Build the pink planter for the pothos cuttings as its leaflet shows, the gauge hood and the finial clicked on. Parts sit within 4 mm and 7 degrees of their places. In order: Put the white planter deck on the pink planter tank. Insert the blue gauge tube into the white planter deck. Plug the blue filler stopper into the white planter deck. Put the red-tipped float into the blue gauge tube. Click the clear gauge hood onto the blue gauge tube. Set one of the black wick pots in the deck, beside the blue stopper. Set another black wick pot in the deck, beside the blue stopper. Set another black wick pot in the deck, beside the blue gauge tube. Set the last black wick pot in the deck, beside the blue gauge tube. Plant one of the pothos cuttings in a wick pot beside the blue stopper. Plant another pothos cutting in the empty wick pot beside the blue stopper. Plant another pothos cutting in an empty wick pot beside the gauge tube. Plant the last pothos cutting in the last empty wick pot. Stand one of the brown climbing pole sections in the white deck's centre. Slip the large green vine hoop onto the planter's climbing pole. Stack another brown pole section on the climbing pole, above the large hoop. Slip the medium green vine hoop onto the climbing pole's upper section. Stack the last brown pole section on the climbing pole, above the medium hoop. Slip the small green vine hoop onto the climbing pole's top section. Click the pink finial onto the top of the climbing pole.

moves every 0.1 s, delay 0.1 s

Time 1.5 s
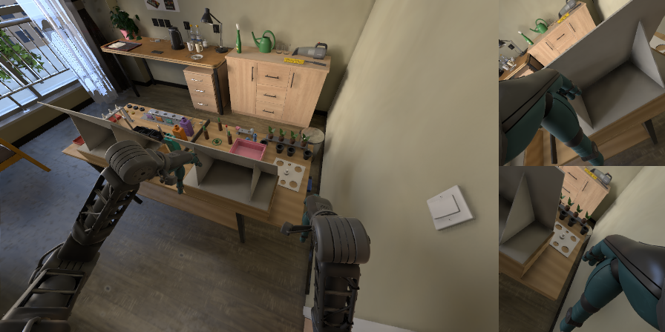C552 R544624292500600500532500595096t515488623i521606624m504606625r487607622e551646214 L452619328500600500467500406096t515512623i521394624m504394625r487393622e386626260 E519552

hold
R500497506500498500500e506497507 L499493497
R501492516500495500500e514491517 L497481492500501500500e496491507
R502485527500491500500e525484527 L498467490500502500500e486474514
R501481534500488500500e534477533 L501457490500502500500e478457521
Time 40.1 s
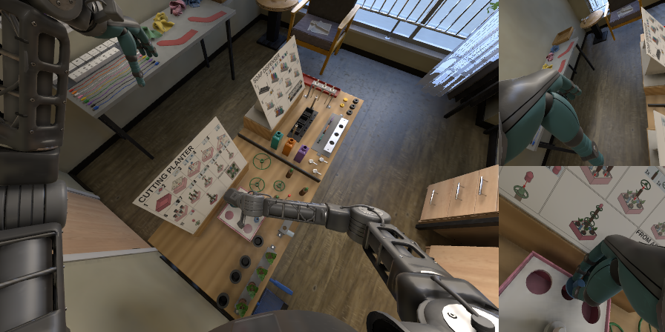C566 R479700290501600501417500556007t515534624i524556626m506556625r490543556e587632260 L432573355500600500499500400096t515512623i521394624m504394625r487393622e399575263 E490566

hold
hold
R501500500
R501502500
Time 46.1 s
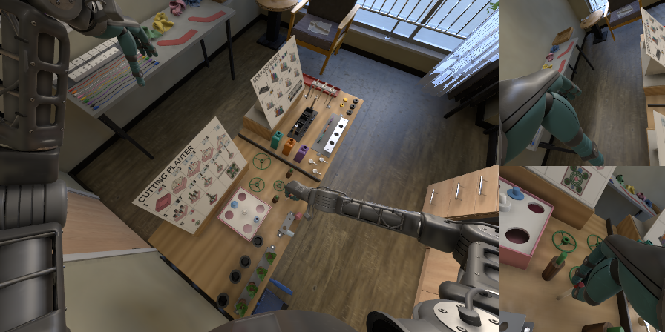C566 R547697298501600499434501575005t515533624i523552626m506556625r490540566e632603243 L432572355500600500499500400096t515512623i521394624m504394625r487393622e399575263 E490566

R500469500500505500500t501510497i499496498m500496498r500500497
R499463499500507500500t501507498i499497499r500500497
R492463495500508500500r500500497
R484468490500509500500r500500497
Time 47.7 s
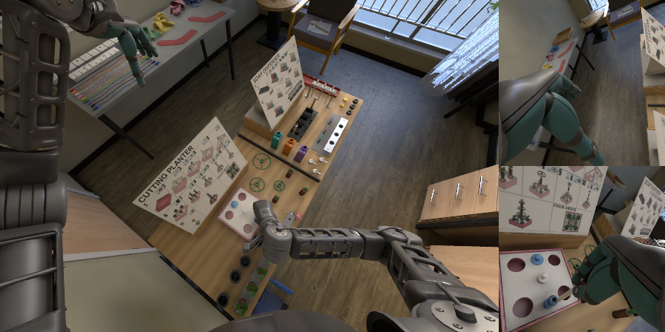C566 R507669271500600499481501598002t515536624i524550625m506556625r490543556e603633244 L432573355500600500499500400096t515512623i521394624m504394625r487393622e399575263 E490566

hold
hold
hold
R500502500500500501500
R500505500501500502500
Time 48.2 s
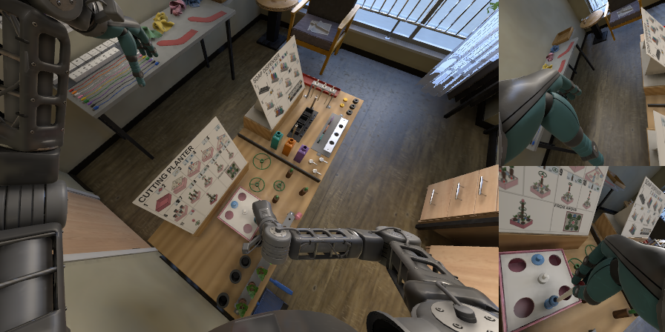C566 R507669271500600499481501598002t515536624i524550625m506556625r490543556e603633244 L432573355500600500499500400096t515512623i521394624m504394625r487393622e399576263 E490566

R500506499501500502500
R500505500
R499504501
R500504500t500510497i499497499m500494497
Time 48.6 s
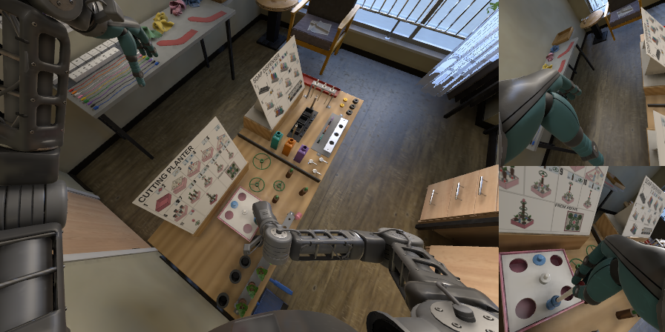C566 R507671271498600500481499598002t515536624i524550625m506556625r490543556e604632243 L432573355500600500499500400096t515512623i521394624m504394625r487393622e399576263 E490566

R500505499
R500505500
R500504500
R500504500
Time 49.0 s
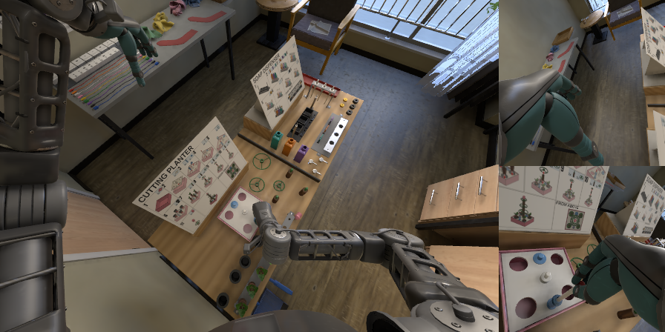C566 R507673271498600500481499598002t515536624i524550625m506556625r490543556e605632243 L432573355500600500499500400096t515512623i521394624m504394625r487393622e399576263 E490566

R500504500
hold
R500501500
hold
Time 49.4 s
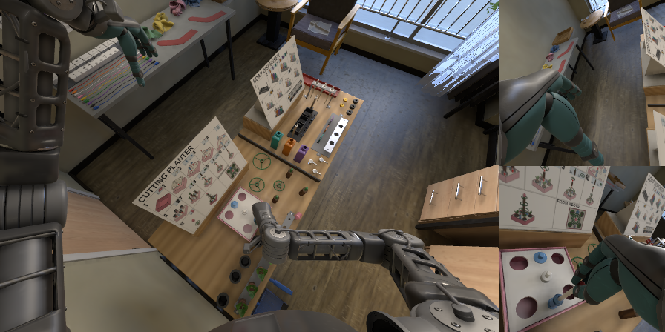C566 R507674271498600500481499598002t515536624i524550625m506556625r490543556e605633242 L432573355500600500499500400096t515512623i521394624m504394625r487393622e399575263 E490566

hold
R500507500
R500514500
R500519500e500501499
R500522500e500501499
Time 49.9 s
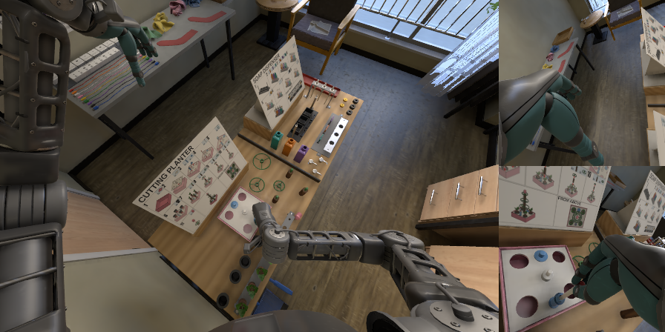C566 R507678271498600500481500598002t515536624i524550625m506556625r490543556e605633241 L432573355500600500499500400096t515512623i521394624m504394625r487393622e399576263 E490566

R500523500e500501498
R500522500
R500519500
R500516500
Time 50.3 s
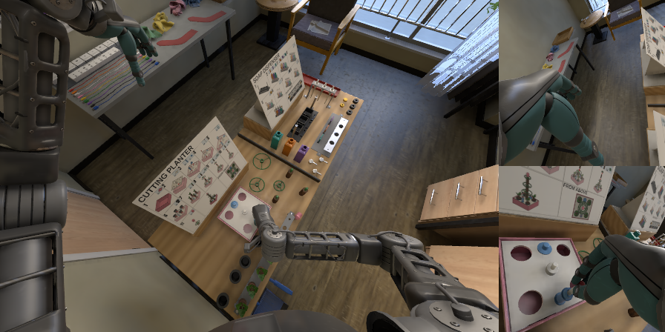C566 R507688271498600500481499598002t515536624i524550625m506556625r490543556e604633240 L432572355500600500499500400096t515512623i521394624m504394625r487393622e399575263 E490566

R500511500
R500506500
hold
hold
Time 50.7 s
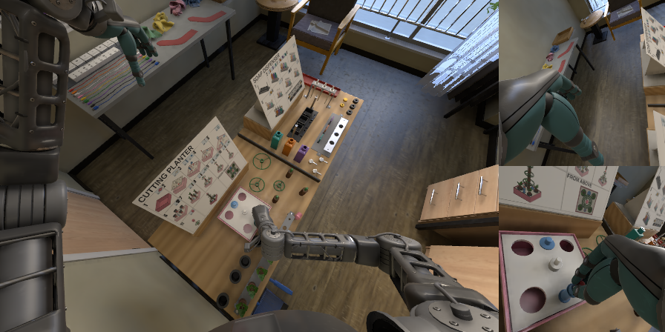C566 R507692271498600500481499598002t515536624i524550625m506556625r490543556e604634240 L432572355500600500499500400096t515512623i521394624m504394625r487393622e399575263 E490566

hold
Rt500507498i499497499m500495498
Rt500502499i500499499m500498499
R500499500t500499500i500501500m500501500
R500497500t500497500i500504500m500503500
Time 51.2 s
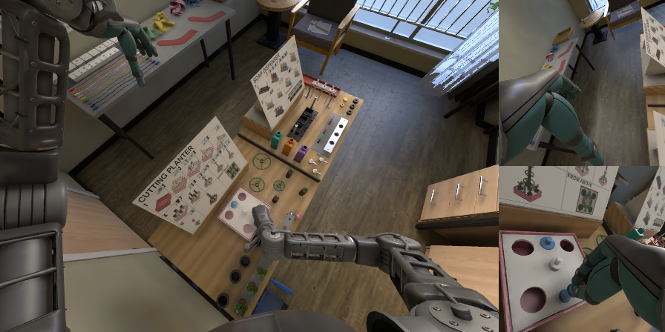C566 R507692271498600500481499598003t515536624i524550625m506556625r490543556e604634240 L432572355500600500499500400096t515512623i521394624m504394625r487393622e399575263 E490566

R501490500t500495500i500506500m500505500
R501481500500501500500t500484500i501520500m500516500r500498504
R502475500500503500500t500488500i500517500m500513500r500499505
R505475499500506500500t500494500i500513500m500508500r500499505e500499502
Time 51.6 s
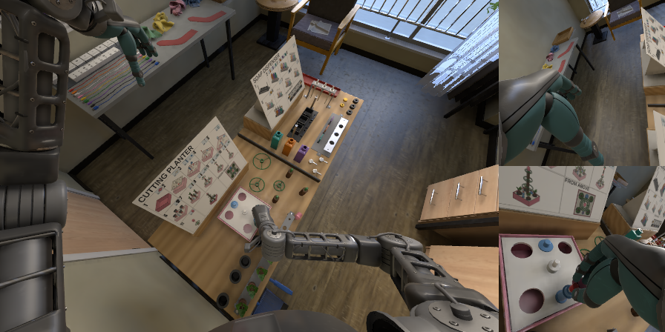C566 R507686271498600500482499598026t515525624i524564625m506568625r490541558e605633240 L432572355500600500499500400096t515512623i521394624m504394625r487393622e399575263 E490566

R515485496500509499500r500499506e506497498
R526497494500511499500i500501500
R536505491499514499500
R541508491499517498500r500500501
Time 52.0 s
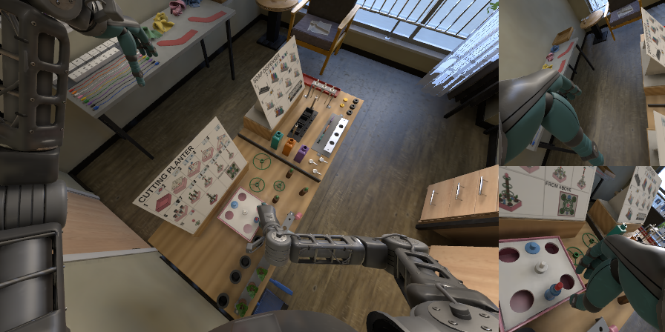C566 R513681270498600500494500600035t515522624i524572625m506572625r490540565e608632238 L432572355500600500499500400096t515512623i521394624m504394625r487393622e399575263 E490566

R537509490500515499500
R529508490500510499500
R516505494500505499500
hold
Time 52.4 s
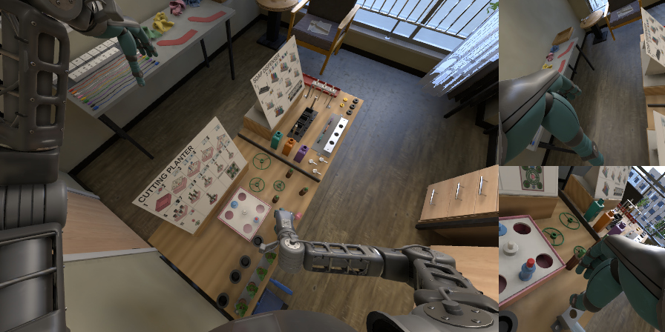C566 R529685265500600500515500599034t515522624i524572625m506572625r490540566e617627231 L432572355500600500499500400096t515512623i521394624m504394625r487393622e399575263 E490566

R499500500
hold
R500499500500499500500t500498500i500502500m501502500
R500495500500494500500e507492507
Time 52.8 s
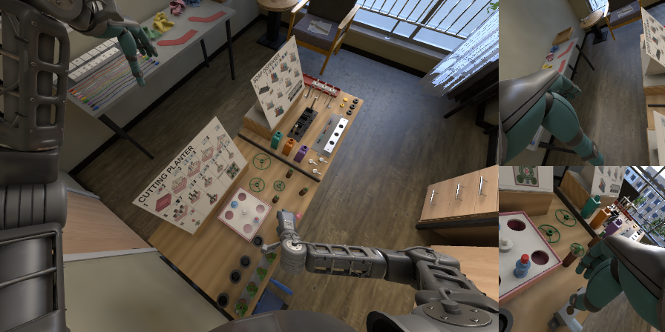C566 R530685265500600500516500599034t515522624i524572625m506572625r490540566e617627230 L432572355500600500499500400096t515512623i521394624m504394625r487393622e399575263 E490566

R501491499500487501500m500501500
R502491498500483501500
R501493494500482501500
R500498492500482501500
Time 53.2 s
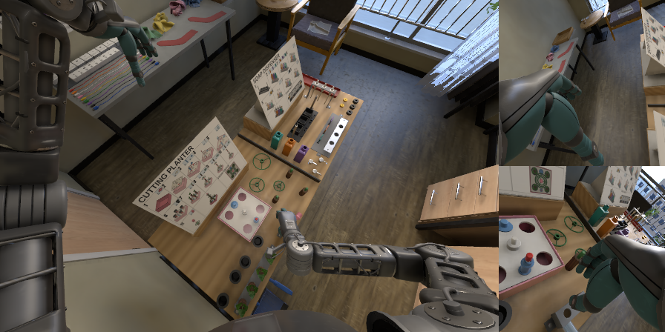C566 R531682264499600500496500600038t515520624i524574625m506574625r490540566e624620233 L432573355500600500499500400096t515512623i521394624m504394625r487393622e399576263 E490566

R501503491499482502500
R501505490499481502500
R501506491500481501500
R501506492500481501500
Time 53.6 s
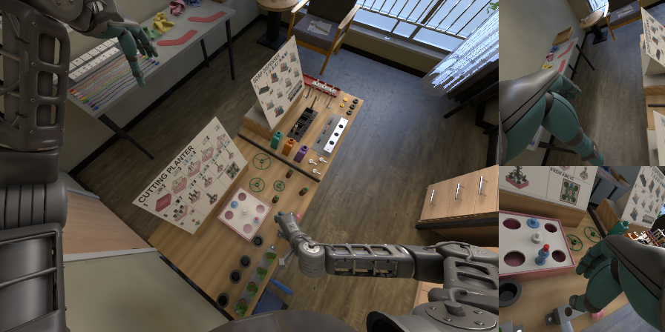C566 R531683260497600499468500595038t515520624i524574625m506574625r490540566e630612234 L432573355500600500499500400096t515512623i521394624m504394625r487393622e399575263 E490566

R501506493499482501500
R501506493499482501500
R501506493499481502500
R501506493499481502500
